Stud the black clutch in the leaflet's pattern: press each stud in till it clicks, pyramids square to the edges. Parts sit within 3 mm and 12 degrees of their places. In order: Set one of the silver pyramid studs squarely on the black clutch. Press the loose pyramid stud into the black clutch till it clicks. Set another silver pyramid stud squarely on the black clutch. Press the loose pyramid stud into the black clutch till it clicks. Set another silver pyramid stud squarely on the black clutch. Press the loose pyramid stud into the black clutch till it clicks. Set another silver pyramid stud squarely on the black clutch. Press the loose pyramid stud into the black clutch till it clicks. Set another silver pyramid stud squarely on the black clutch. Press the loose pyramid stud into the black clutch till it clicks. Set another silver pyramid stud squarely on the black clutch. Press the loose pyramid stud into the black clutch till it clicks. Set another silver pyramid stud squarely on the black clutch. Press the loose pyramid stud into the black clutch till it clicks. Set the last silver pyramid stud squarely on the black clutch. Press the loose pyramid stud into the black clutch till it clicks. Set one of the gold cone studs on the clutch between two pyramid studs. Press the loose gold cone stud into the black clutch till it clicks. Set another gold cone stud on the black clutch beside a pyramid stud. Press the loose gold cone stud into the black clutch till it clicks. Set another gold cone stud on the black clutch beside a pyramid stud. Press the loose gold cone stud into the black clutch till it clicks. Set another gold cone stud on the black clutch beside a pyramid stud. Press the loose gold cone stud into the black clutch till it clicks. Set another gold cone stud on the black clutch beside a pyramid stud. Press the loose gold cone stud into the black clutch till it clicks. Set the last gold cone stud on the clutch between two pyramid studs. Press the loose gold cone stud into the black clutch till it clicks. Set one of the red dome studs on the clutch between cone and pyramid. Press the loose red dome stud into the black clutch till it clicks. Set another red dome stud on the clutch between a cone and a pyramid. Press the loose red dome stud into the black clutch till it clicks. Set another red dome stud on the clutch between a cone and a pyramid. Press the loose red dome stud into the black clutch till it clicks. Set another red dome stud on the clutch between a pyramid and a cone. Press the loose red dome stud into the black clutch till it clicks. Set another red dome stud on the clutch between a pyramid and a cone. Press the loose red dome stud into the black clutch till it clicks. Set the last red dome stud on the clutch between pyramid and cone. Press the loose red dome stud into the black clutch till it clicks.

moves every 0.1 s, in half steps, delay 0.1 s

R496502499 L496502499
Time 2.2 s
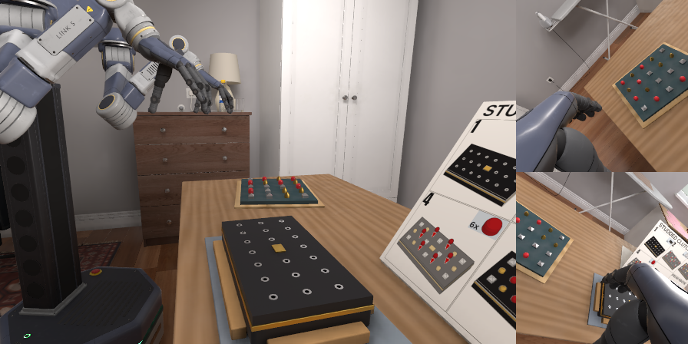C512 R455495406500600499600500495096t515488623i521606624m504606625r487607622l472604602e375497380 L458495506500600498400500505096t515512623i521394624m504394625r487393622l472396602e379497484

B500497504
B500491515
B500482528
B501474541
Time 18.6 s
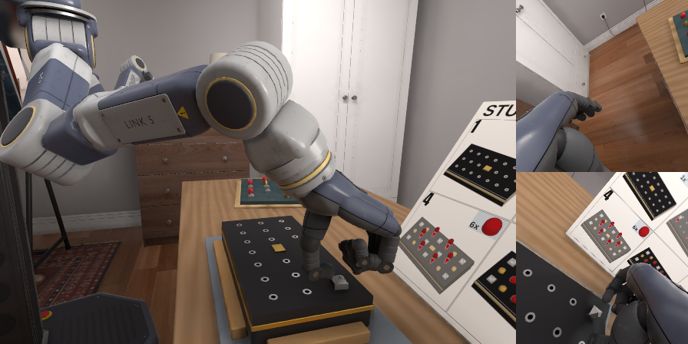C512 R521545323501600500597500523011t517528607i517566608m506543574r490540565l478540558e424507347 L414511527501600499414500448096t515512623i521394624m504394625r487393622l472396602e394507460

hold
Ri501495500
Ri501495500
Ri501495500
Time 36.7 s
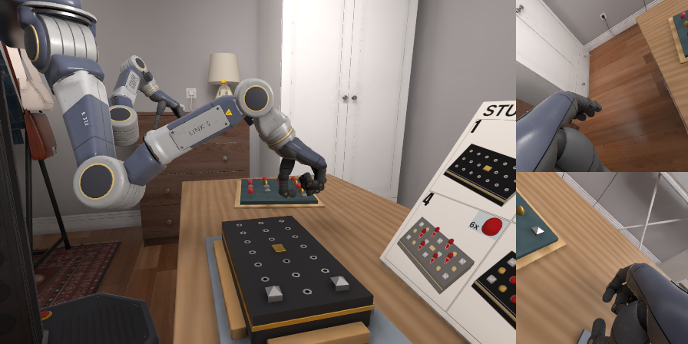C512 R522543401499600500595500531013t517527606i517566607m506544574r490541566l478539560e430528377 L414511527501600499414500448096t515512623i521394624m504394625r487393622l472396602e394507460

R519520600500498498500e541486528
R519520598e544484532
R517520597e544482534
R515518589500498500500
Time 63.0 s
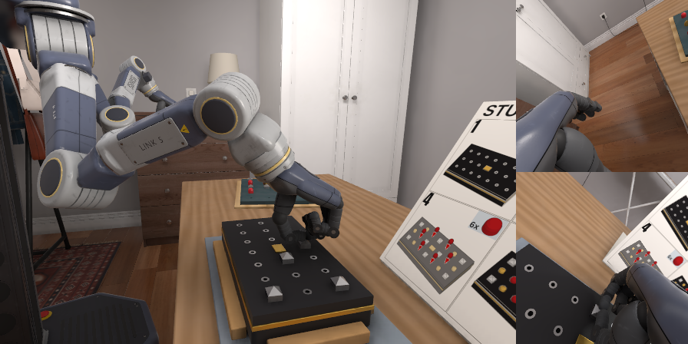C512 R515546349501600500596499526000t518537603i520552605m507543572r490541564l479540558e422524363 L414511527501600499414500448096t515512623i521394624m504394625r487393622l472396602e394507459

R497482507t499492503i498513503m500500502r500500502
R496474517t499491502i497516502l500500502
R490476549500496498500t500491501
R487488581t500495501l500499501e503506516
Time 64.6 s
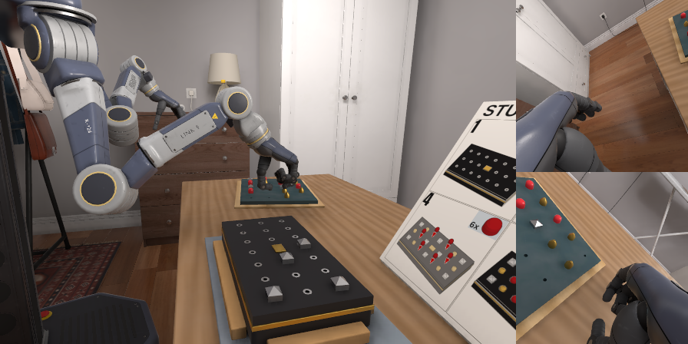C512 R509545423500600500593500537014t517527607i517567608m507543574r490541566l479539560e423533383 L414511527501600499414500448096t515512623i521394624m504394625r487393622l472396602e394507460

R486512605500496500500
R488512605500496500500
R488512605500494498500e541484522
R486514599500494498500e541484522
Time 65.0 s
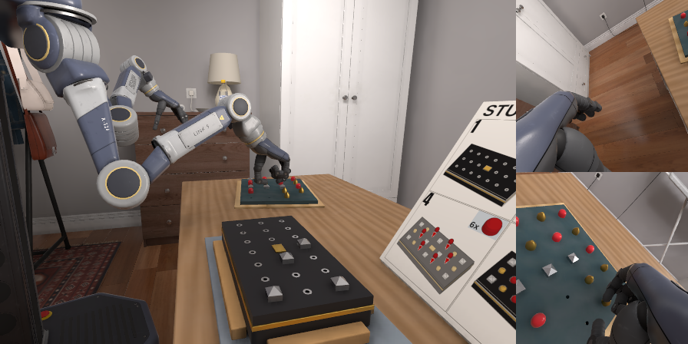C512 R507548446500600500591500541014t517527607i517567608m507543574r490541566l479539560e429532389 L414511527501600499414500448096t515512623i521394624m504394625r487393622l472396602e394507459

R489514584502496500500
R490514570502496500500
R492512549500496500500
R492508530
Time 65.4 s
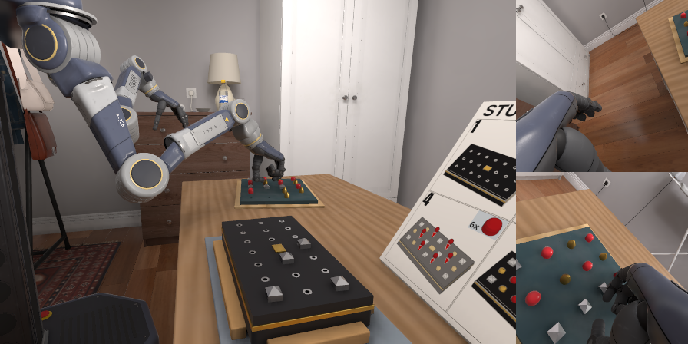C512 R505551462500600500590500543014t517527607i517567608m507543574r490541566l479539560e434530395 L414511527501600499414500448096t515512623i521394624m504394625r487393622l472396602e394507460

R495504513
hold
hold
R496514499
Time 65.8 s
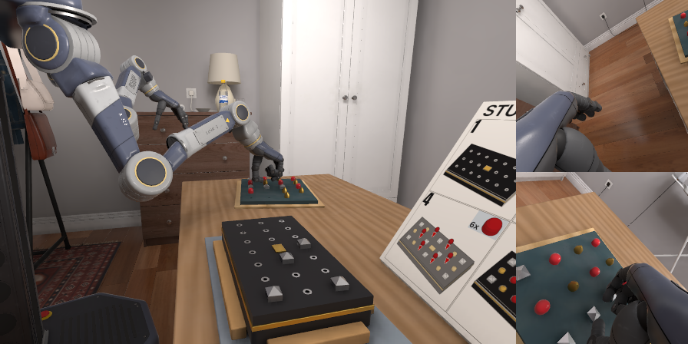C512 R505551463500600500590500544014t517527607i517567608m507543574r490541566l479539560e435530395 L414511527501600499414500448096t515512623i521394624m504394625r487393622l472396602e394507460

R496528501
R496528501
R496520499
R496510499
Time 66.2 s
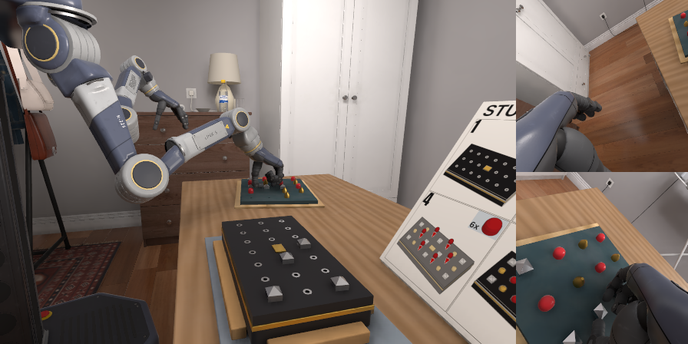C512 R505556463500600500590500544014t517527607i517567608m507543574r490541566l479539560e433531395 L414511527501600499414500448096t515512623i521394624m504394625r487393622l472396602e394507460

R496504501
R496504501500498500500
hold
hold
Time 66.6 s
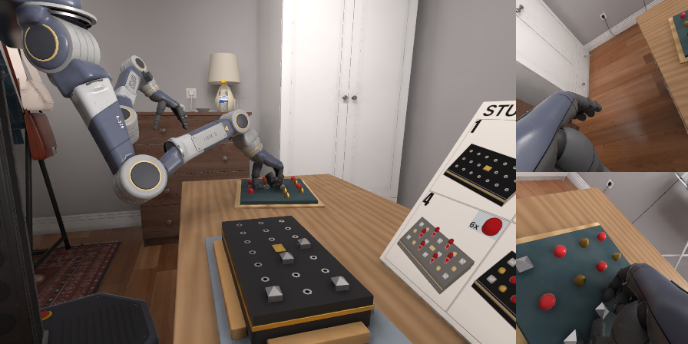C512 R505557463500600501590500544014t517527607i517567608m507543574r490541566l479539560e432531395 L414511527501600499414500448096t515512623i521394624m504394625r487393622l472396602e394507460

Rt500504500i500496500
Rt500505500i500495500
hold
Ri500495501
Rt500497500i500495501
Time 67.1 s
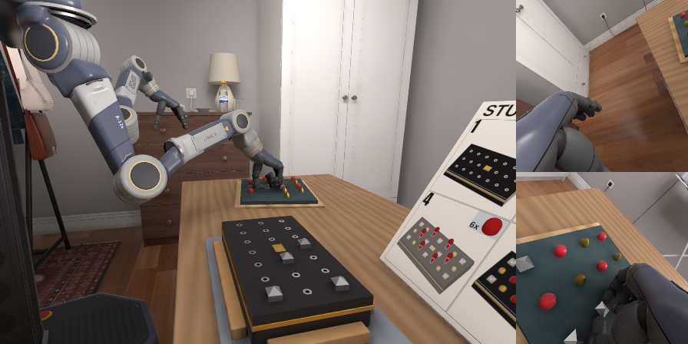C512 R505557463500600500590500544008t517530607i518563607m507543574r490541566l479539560e432531395 L414511527501600499414500448096t515512623i521394624m504394625r487393622l472396602e394507460

hold
Rt500501499i500499499l500500499
Rt501506498i501497498m500500497r500500497l500500498
R496502499t501509497i501495497l501500497
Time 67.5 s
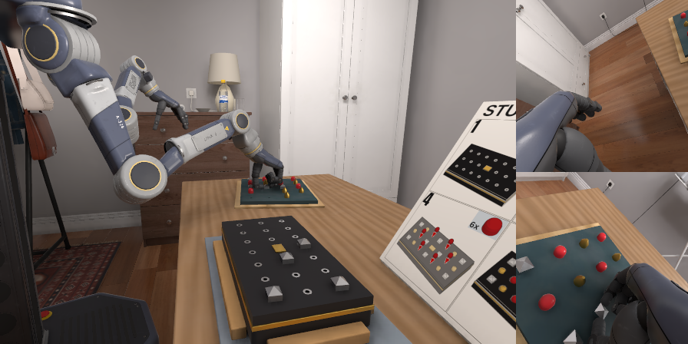C512 R505557464500600501590500544007t517529606i518560607m507543574r490541566l479539559e432531395 L414511527501600499414500448096t515512623i521394624m504394625r487393622l472396602e394507460

R496492501t501506497i501495497m500500497r500500497
R496478499t501507497i501492497m500500497r500500497l501501497
R496462491500502498500m500500497r500500497
R495452477m500500497l500500498
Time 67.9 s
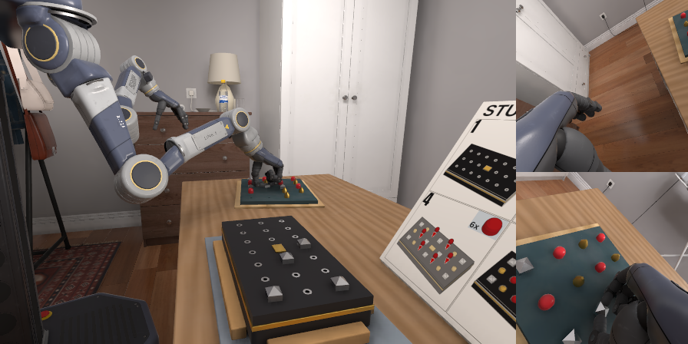C512 R505554463500600500590500544004t517532606i518559607m507543570r490541562l479539556e433531395 L414511527501600499414500448096t515512623i521394624m504394625r487393622l472396602e394507460

R493462446500504500500m500500497r500500497l500500498
R490480416e478506464
R488488398500504500500t501506497m500500497r500501497l500501498e467510460
R488490394498506500500
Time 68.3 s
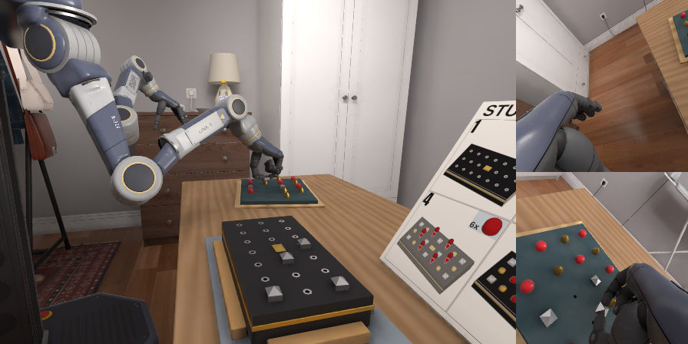C512 R504547449500600501591499542004t517532606i518559608m507543566r491540559l479540553e427533389 L414511527501600499414500448096t515512623i521394624m504394625r487393622l472396602e394507459

R488490394498506500500
R488488394498504500500m500501498r499501499l500501499
R489488394500504500500
R489488394500506500500
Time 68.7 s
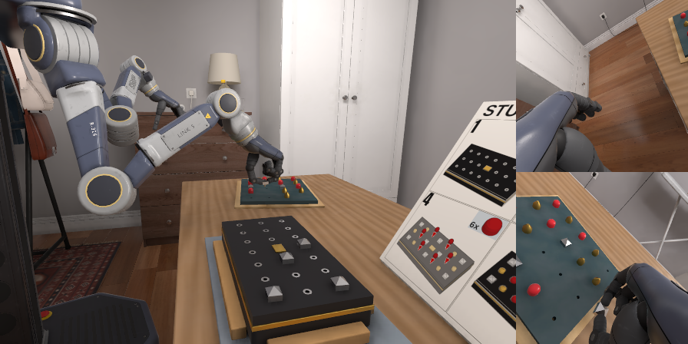C512 R502544428501600500592499538004t517532607i518559608m507544564r490541557l479540552e419535386 L414511527501600499414500448096t515512623i521394624m504394625r487393622l472396602e394507460

R488488394m500501499r500501499l500501499
R488488394498504502500
R489490394498506502500e501490467
R489490394498506500500e501488465
